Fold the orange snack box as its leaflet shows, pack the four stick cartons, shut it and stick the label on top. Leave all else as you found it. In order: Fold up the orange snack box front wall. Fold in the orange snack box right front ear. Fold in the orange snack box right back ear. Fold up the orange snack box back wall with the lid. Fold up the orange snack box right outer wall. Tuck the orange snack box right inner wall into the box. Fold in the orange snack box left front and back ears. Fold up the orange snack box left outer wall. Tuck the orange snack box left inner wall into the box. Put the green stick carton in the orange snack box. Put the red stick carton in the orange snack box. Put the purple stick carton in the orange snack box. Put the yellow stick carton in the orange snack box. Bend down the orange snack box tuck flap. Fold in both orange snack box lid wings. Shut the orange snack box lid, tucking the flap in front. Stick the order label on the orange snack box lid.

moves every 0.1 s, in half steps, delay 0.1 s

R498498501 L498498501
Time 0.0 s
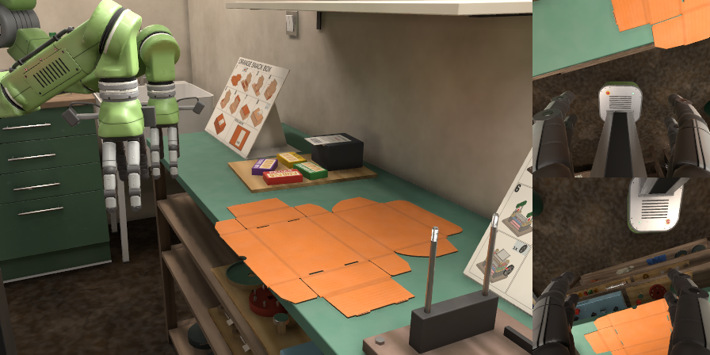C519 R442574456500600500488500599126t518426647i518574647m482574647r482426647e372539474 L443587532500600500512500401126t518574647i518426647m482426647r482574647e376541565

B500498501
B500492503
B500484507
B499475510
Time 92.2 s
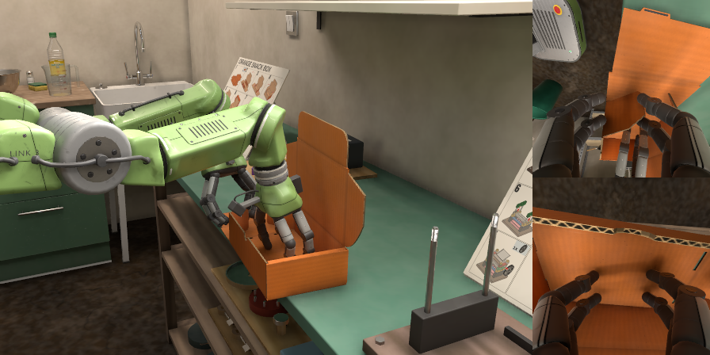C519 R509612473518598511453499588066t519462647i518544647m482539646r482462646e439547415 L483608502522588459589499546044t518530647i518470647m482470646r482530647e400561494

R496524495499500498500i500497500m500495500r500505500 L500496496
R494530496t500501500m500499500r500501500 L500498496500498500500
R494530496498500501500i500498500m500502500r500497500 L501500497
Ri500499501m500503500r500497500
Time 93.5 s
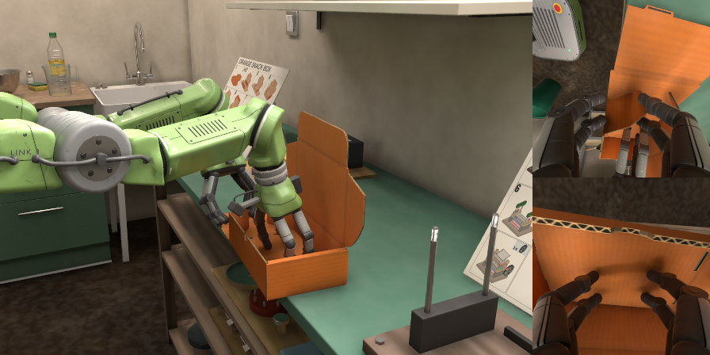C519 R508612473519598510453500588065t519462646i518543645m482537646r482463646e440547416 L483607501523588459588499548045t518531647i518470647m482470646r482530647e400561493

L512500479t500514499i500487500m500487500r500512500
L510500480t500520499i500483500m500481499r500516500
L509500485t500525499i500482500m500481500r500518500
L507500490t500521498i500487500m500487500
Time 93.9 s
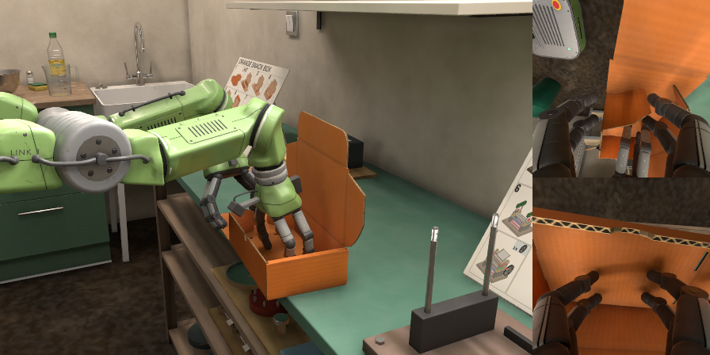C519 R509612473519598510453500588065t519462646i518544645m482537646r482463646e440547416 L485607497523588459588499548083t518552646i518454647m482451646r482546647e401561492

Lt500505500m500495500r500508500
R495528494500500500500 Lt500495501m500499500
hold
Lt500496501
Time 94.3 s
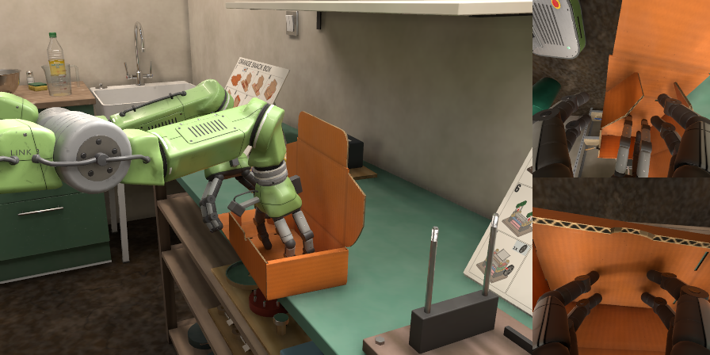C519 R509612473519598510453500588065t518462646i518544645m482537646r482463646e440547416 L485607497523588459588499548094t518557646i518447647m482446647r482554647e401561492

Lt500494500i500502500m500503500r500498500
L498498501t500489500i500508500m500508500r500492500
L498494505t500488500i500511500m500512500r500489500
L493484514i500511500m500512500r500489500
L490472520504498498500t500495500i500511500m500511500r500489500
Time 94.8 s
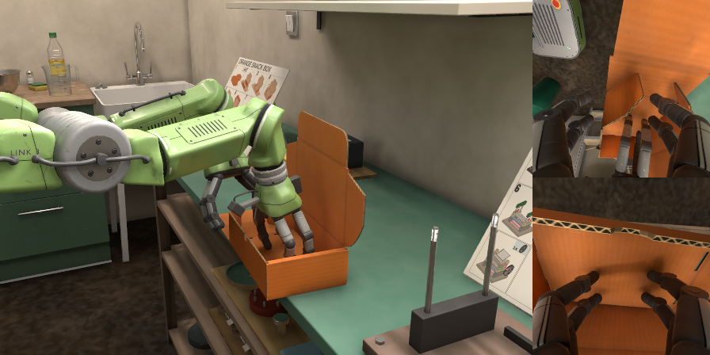C519 R509612473519598510453500588065t518462646i518544645m482537646r482463646e439547416 L485606497523588459588499548073t518544646i518455647m482455647r482546647e401560493

L481448520525490486500t500497500i500505500m500505500r500495500
L473430519548484471500t500496500i500505500m500504500r500495500
L467436528562480463500t500496500
L468460541564480462500t500498500i500504500m500504500r500496500
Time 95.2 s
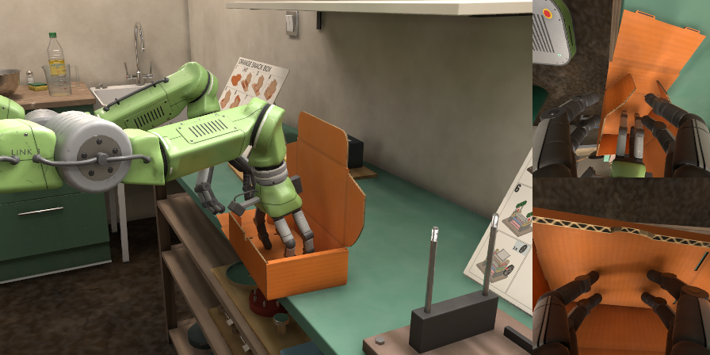C519 R509612473519598510453500588065t519462646i518544645m482537646r482463646e440547416 L481595503537591481582477552061t518539647i518462647m482462647r482538647e387564486

L483486545554482469500t500492499i500513498m500513498r500487498
L505502540540488477500t500498500i500503500m500503500r500497500
L536506536523494487500i500497500m500497500r500502500
L559504532
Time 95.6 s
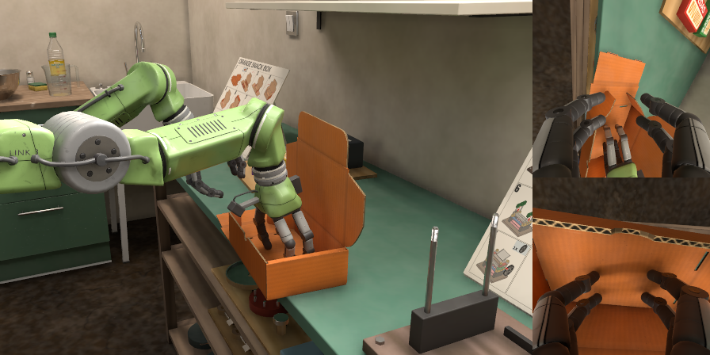C519 R509612473519598510453500588065t518462646i518544645m482537646r482463646e439547416 L479592512555582516569445547049t518534646i518470646m482470646r482531646e378570481

L564500528r500504500
L558500520
L550500512
L542500509
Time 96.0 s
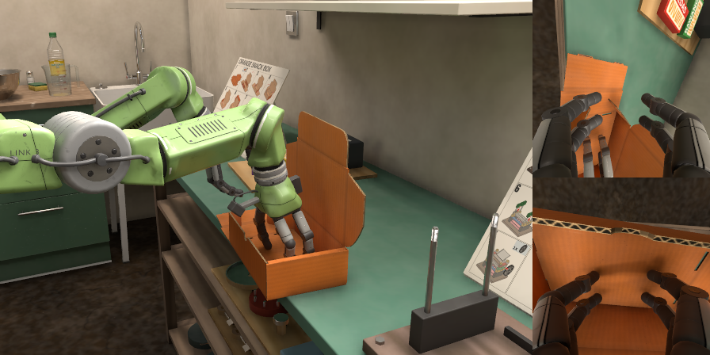C519 R509612473519598510453500588065t518462646i518544645m482537646r482463646e439547416 L491592517555581517569444546055t518535646i518464647m482464646r482535647e389568485

L527500505
L506502499
L470504487
L435506479502498499500
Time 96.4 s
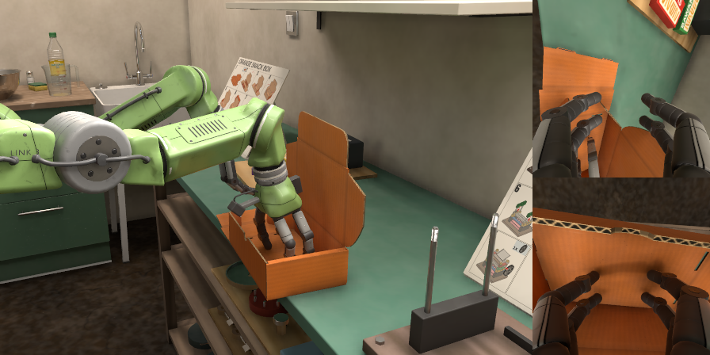C519 R509612473519598510453500588065t518462646i518544645m482537646r482463646e439547416 L495592518556581517568443546056t518535646i518464647m482464646r482536646e390568485

L406510477515494493500
L390512482528488489500
L386518487536484488500
L388522492539484489500
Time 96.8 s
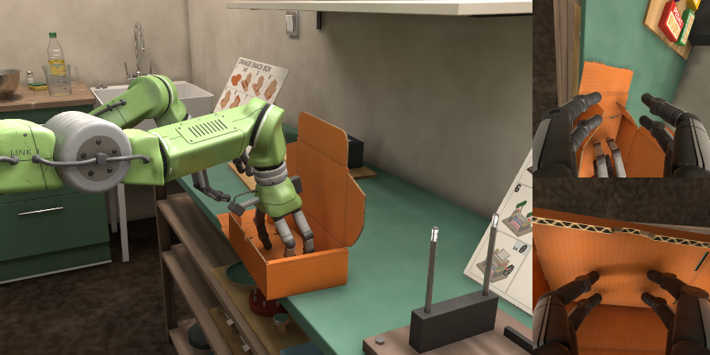C519 R509612473519598510453500588065t518462646i518544645m482537646r482463646e440547416 L475594514558575531563434542056t518535646i518464647m482464646r482536646e365572478

L398532503541484488500
L408542516542482485500
L419552529545482484500
L431554532544482486500
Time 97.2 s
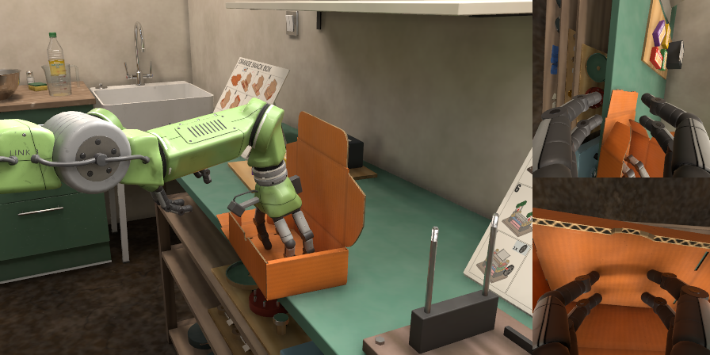C519 R509612473519598510453500588065t518462646i518544645m482537646r482463646e440547416 L455600517559558556552419528056t518536646i518464647m482464646r482536646e340571478

L457538522531490490500
hold
hold
hold
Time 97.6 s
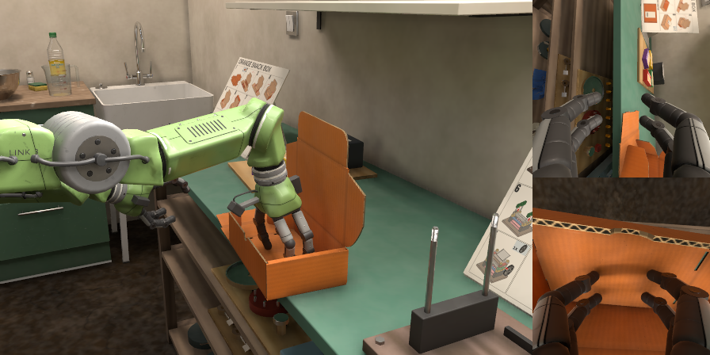C519 R508612473519598510453500588065t518462646i518544645m482537646r482463646e439547416 L447606521558543569545412516056t518536646i518464647m482464646r482536646e335570480

hold
hold
L504502500
hold
hold
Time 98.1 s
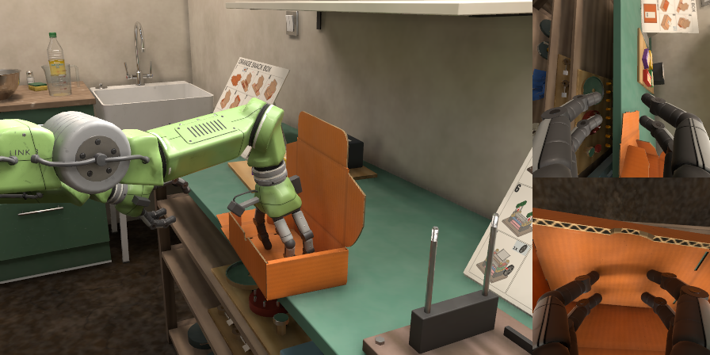C519 R508612473519598510453500588065t518462646i518544645m482537646r482463646e439547416 L447606521558543569546413516056t518536646i518464647m482464646r482536646e335571480

hold
R495520494 L512478501487498519500t500503500i500498500m500498500r500502500
R495510494 L524456500471500538500
R495498494 L540446497461504544500t500502500r500502500
R498490492 L549456497457508544500
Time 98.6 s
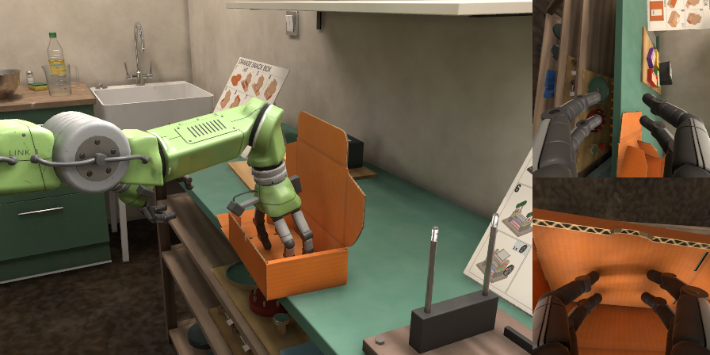C519 R508612473519598510453500588065t518462647i518544646m482537646r482463646e439547416 L450601521550560562559424527059t518538646i518463647m482463646r482537646e346571477

R518486483499510498500 L560466501454510539500
R539486471499520498500t500499500i500494501m500502501r500499501 L564472506451510536500
R546494466500524500500i500494500 L565478507450510534500
R540502468502520499500m500501500r500499500 L565482507449512532500
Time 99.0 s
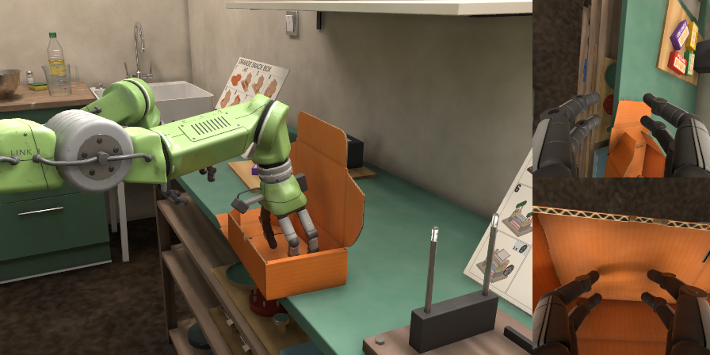C519 R513610469519598508461501592064t519462647i518542647m482539647r482462647e442546415 L462595521533588536578454542060t518538646i518462646m482462646r482538646e376567481

R526512479502512499500 L557494509448514526500
R509524491 L543506511447514518500
R497526499 L527524512444514508500
R493530499 L519536513442514503500
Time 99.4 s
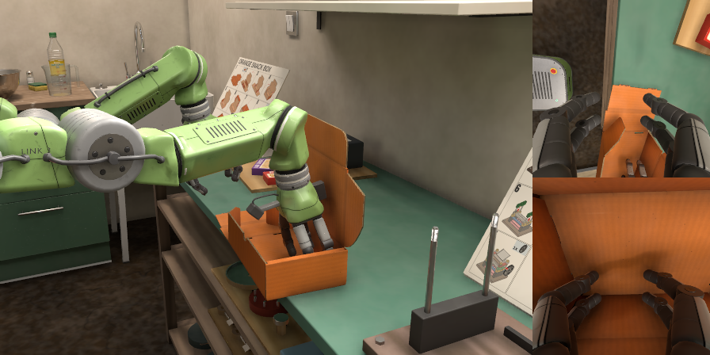C519 R518612466520598507468500595062t519461647i518539646m482539646r482461646e444546415 L473595522519598499587484546060t518538646i518462646m482462646r482538646e396557493

R487530501498498501500 L515550513441516496500
R480530505i500501501 L515550513445514495500
R473530508499494503500t500502500i500502502 L510534508464508494500
R467530511501492502500t500504500 L503512503486502498500
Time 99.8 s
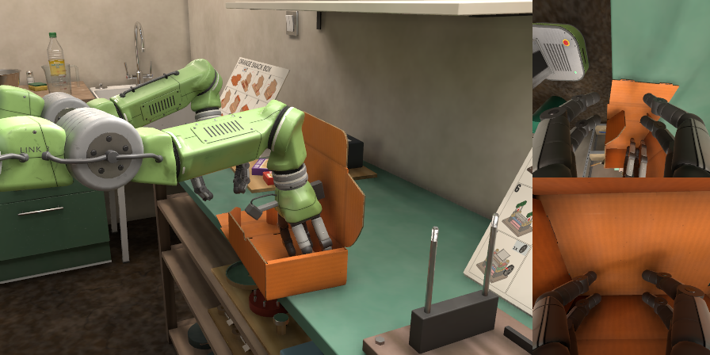C519 R517613467521598507467501594061t518458646i518535645m482539646r482461646e443546416 L476604524518590459592500540060t518538646i518462646m482462646r482538646e404554505

R463530510501492502500t501505500i500506503 L498502496
R462530509500494500500t501506500i500509503
R465530510500494500500i500511503
R470530507t501506500i500513503
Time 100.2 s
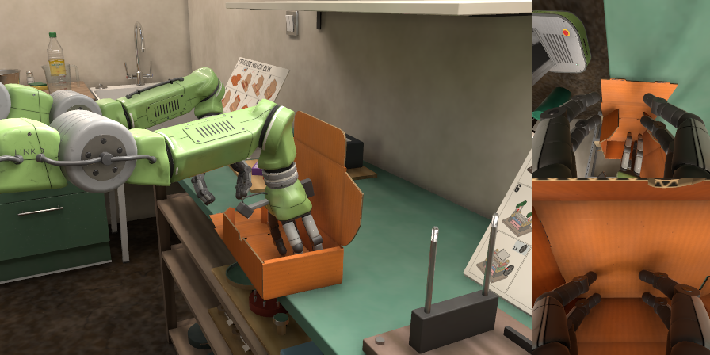C519 R512612470521597508463500593056t518460646i518532645m482539646r482461646e440547415 L476604524519588457592500540060t518538646i518462646m482462646r482538646e403554505

R479530503499496503500i500514503
Rt501504501i500515503
Ri500515503
hold
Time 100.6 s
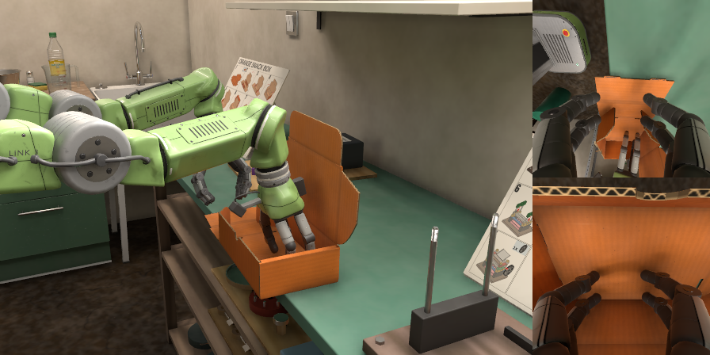C519 R510612471520598509461500592056t519463646i518535646m482539646r482461646e440547415 L476604524519588457592500540060t518538646i518462646m482462646r482538646e403554505

Ri500515503
Rt500500501i500515503
R500500500500500500500i500516502
Rt500499501
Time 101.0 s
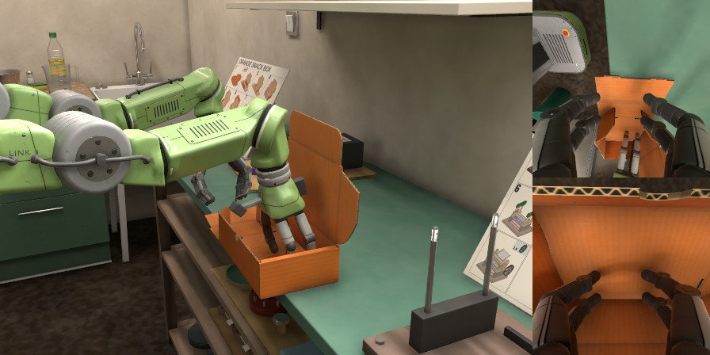C519 R510612471519598509461499592056t519464647i518536647m482539646r482461646e440547415 L476604524519588457592500540060t518538646i518462646m482462646r482538646e403554505

Rt500498500i500515501
Ri500503500
Rt500498499i500501500
R495506498i500499499
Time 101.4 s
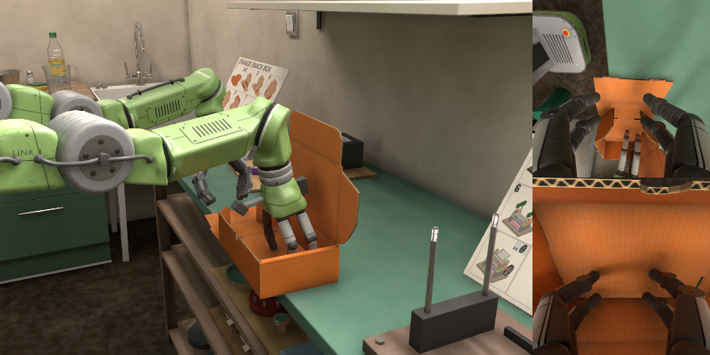C519 R511612471519598509461499592069t519462647i518547648m482539646r482461646e440547415 L476605524518588457592500540060t518538646i518462646m482462646r482538646e403554505

R490518498i500497499
R486532498497500499500i500496499
R487534495i500495500
R488534492i500494501 L499500498
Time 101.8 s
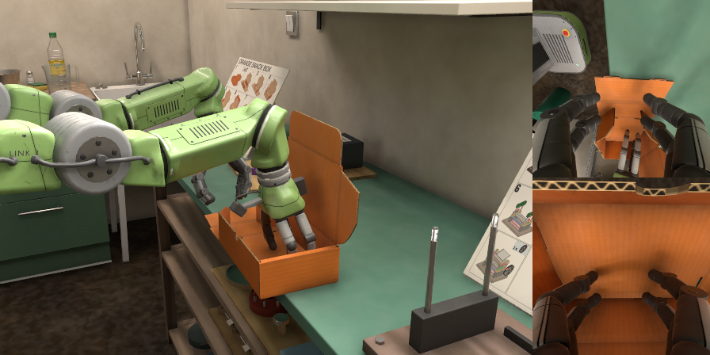C519 R510612472521597509461499592070t518459646i518545646m482539646r482461646e439547415 L476604524519588457592500540060t518538646i518462646m482462646r482538646e403554505

Rt500503500i500494501
Ri500493501
Rt501504501i500492502
Rt501505501i500491502
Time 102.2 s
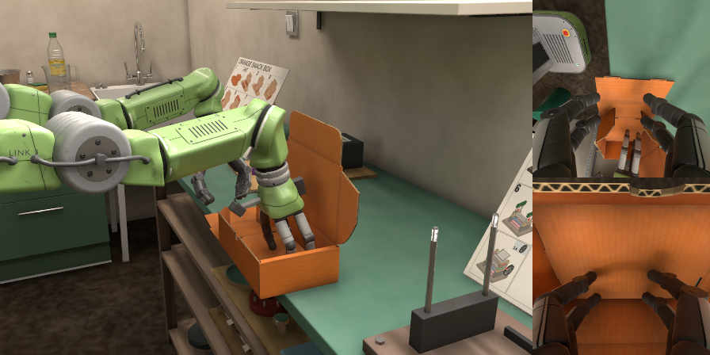C519 R510612472520598509461499592070t518458646i518544646m482539646r482461646e439547415 L476604524519588457592500540060t518538646i518462646m482462646r482538646e403554505

Ri500490502 L499498498
Rt501506500i500489501 L498498496
Ri500488501
Rt501507500i500487501
Rt501508500i500486501
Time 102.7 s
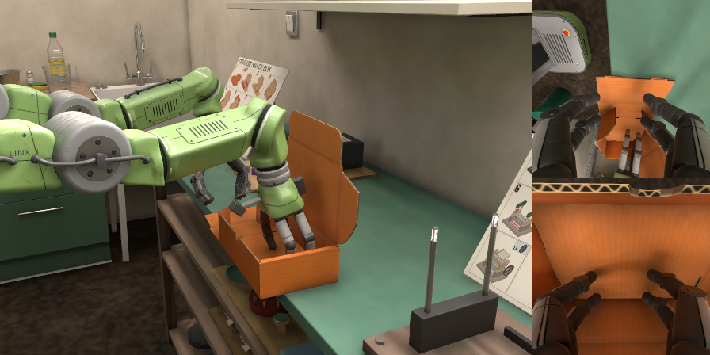C519 R510612472520598510461499592069t518458647i518544647m482539646r482461646e440547415 L476604524519588457592500540060t518538646i518462646m482462646r482538646e403554504

Ri500485501
R489530490t501509500 L503500497
R489518490i500484500 L506500495500502500500
R491508489t501508500i500483500 L511502491
R497498488 L514504487
R509492481497502497500t500502500i500488499 L517504484500502500500
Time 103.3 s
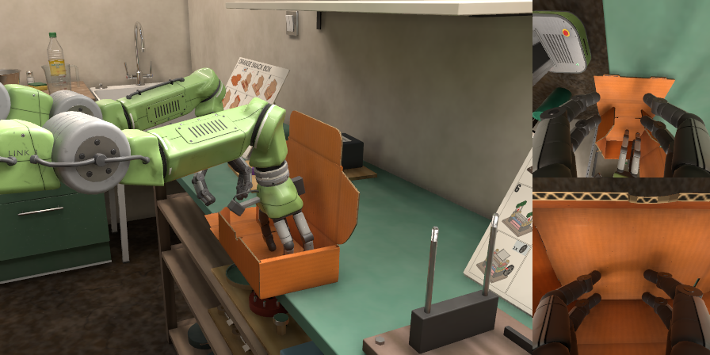C519 R509612471519598509461499592053t519467647i518536647m482539646r482461646e439547415 L477605523518588457592500539060t518538646i518462646m482462646r482538646e404554504

R524494471498504496500t499496500i500493499 L518504483
R526500470499504498500t499494500i500505500 L518504481499502498500
R516514482i500511500 L517504484501502497500
R504522494i500511500 L512504488502502499500
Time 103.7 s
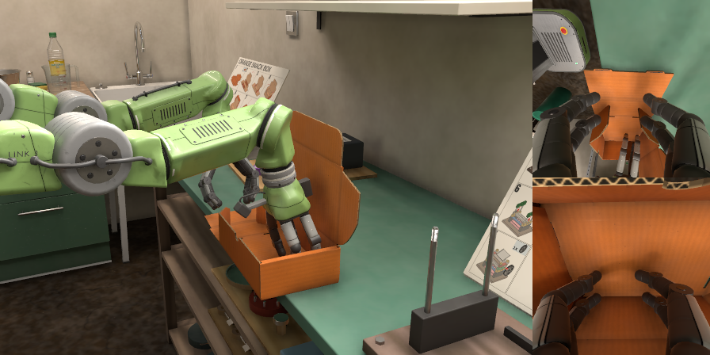C519 R514612466520598507463500593050t518463647i518530647m482539646r482461646e440547414 L481606520518588456593500537060t518538646i518462646m482462646r482538646e406554504

R497528497i500510500 L509502491500502500500
R497532497t500498500i500510501
Ri500512502
R497532497t500498501i500513503
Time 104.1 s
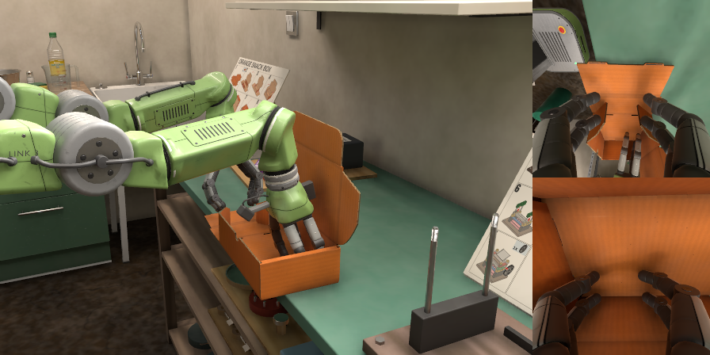C519 R514613466521598507463501593053t518462646i518531644m482539646r482461646e441547414 L483606518517588456593500536060t518538646i518462646m482462646r482538646e408554504

Ri500515503
Rt500498501i500517503
Ri500518503
Rt500497501i500520503
Rt500496502i500521504 L503502501
Ri500523503
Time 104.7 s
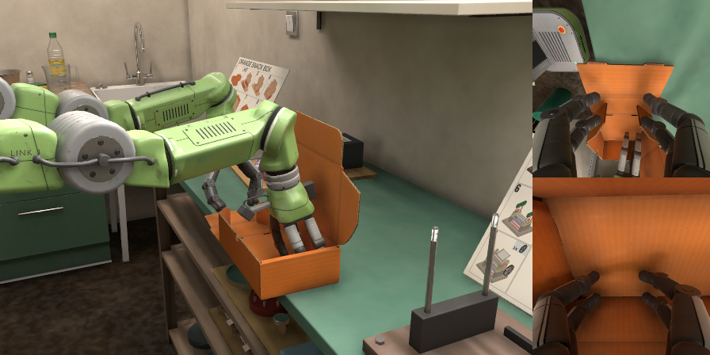C519 R514613466520598507463501593053t519463646i518532645m482539646r482461646e442547414 L483606518518588456593500536060t518538646i518462646m482462646r482538646e408554504

Ri500524503
Rt500495502i500525503
Ri500526502
Rt500494501i500527502 L504502500
Ri500527501 L512504488
Rt499493501i500528501 L520506471
Ri500529501 L522504461
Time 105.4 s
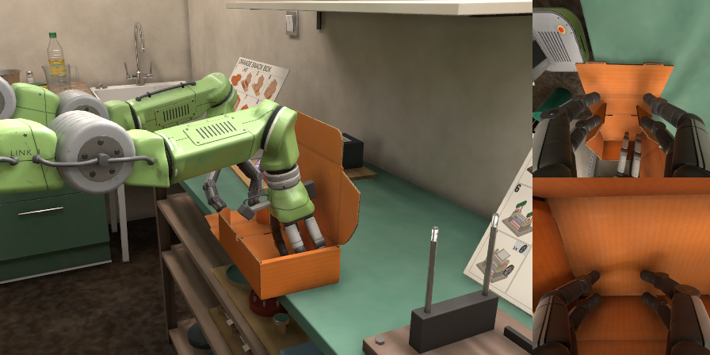C519 R514612466520598507463500593055t519463647i518534646m482539646r482461646e442547414 L484607517518588456593500536060t518538646i518462646m482462646r482538646e409554503

L520502458
Rt499493500i500529500 L518500459
L517502457
Ri500529500 L519502456
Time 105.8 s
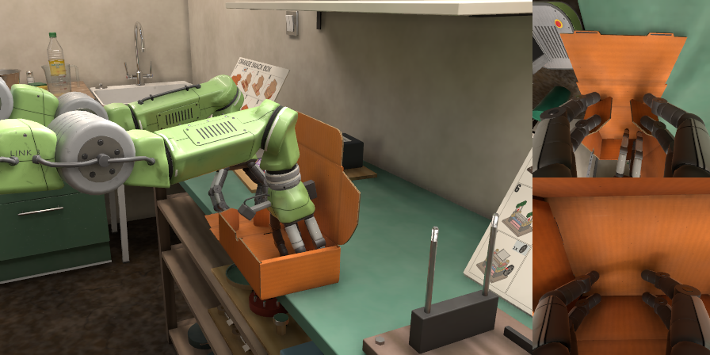C519 R514612466520598508463500593060t518460647i518536646m482539646r482461646e442547414 L487607508517588456593500536060t518538646i518462646m482462646r482538646e409555499

Rt500496500 L518502459
Rt501496500i500529499 L513500472m500499501r500501500
R494534501497502499500i500530499
Rt501497500
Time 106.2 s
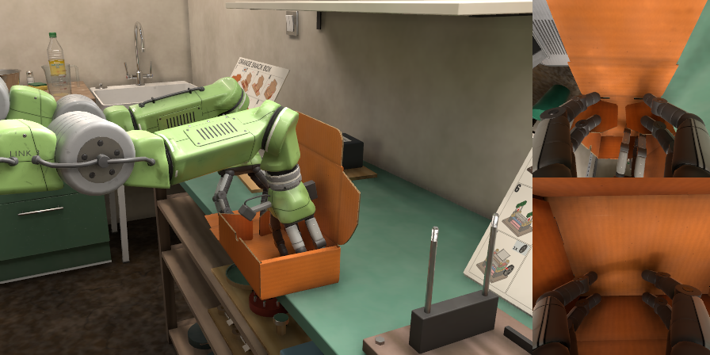C519 R515612466520598509463499593065t518459646i518540646m482539646r482461646e442547414 L490607501517588456593500536060t518538646i518462646m482462647r482538646e410555497

hold
Rt500499501i500519500
Ri500518500
Rt500499501i500516500 L502502499t500502500i500498500m500498500r500504501
Rt500499501i500514501 L506502489t500508500i500492500m500492500r500510501
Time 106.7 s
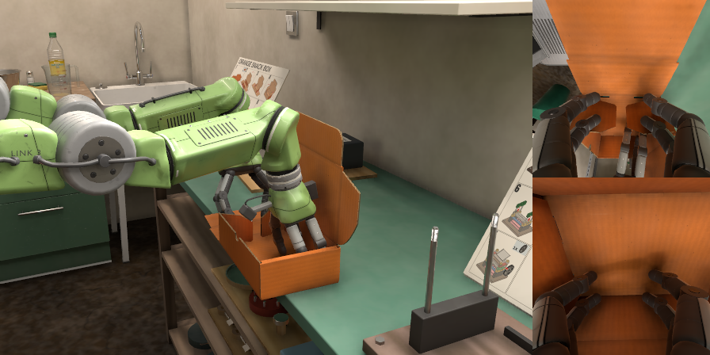C519 R515612466520598508463499593071t519459646i518546646m482539646r482461646e442547414 L490607502517588456593500536060t518538646i518462646m482462647r482538646e410555497

Rt500500501i500513501 L511502475t500513500i500487500m500484499r500518500
Ri500512501 L512502473t500513500i500486500m500480499r500522499
Rt500501501i500511502 L512502473t500509500m500481498r500520498
Rt500502501i500510502 L511500477m500485498r500515498
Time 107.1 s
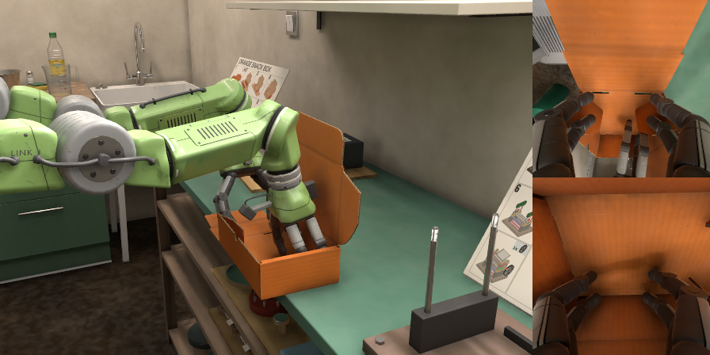C519 R515612466520598508463499593071t518458647i518546646m482539646r482461646e442547414 L492607498517588456593500536087t518551647i518449647m482448647r482554647e410556496

Ri500508502 L509500481r500509498
Rt500503500i500507501 L506502484r500505498
Ri500506501 L505504487m500495499r500503499
Rt500504499i500505501 Lm500497499r500502499
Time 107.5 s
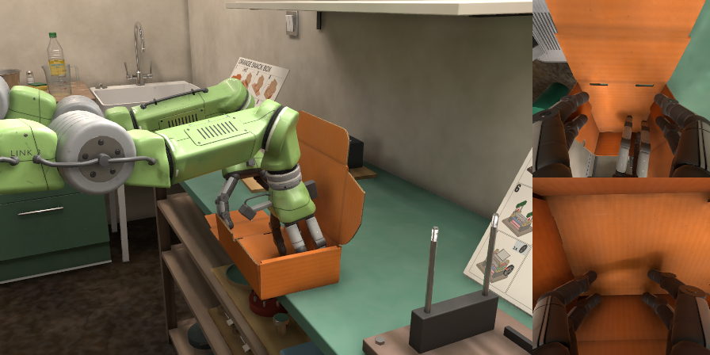C519 R515612466520598509463499593071t518458647i518545647m482539646r482461646e442547414 L493606494518588456593500536092t518554647i518446647m482441646r482560646e411555494

Rt500505500i500504502 Lm500498499r500501499
Ri500503502 Lm500499499r500500499
R492534497t500506500i500501502 Lm500499500r500499500
Ri500500502 Lm500501500r500498500
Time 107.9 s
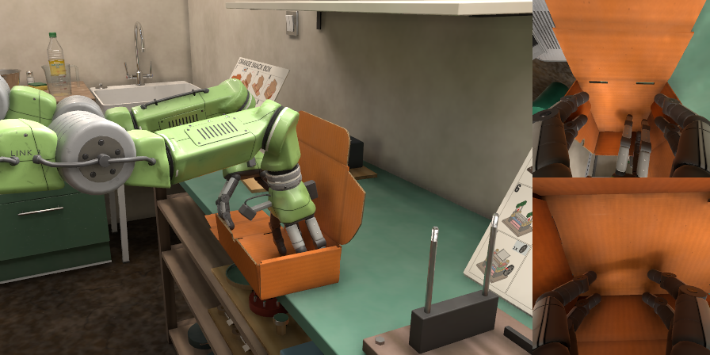C519 R515612466519598509463499593071t518458647i518545647m482539646r482461646e442547414 L494606493518588456593500536092t518554647i518446647m482442646r482559645e411555494

Rt500507500i500499502 Lr500498500
Ri500497502 Lm500502500r500497500
Rt500508500i500496502 Lm500502501r500497501
Ri500495501 Lm500502501
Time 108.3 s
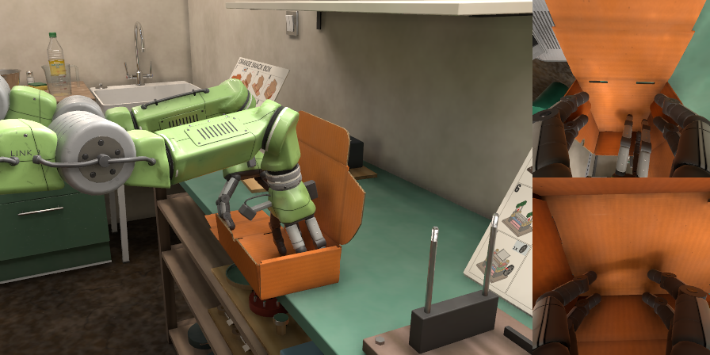C519 R515612466520598509463499593070t518458647i518545647m482539646r482461646e442547414 L494606493517588456593500536092t518554647i518446647m482443646r482556646e411555494

Rt500509499i500494501 Lm500502501r500498501
Ri500493501
Ri500492501 Lm500502500
Rt501507500i500492502
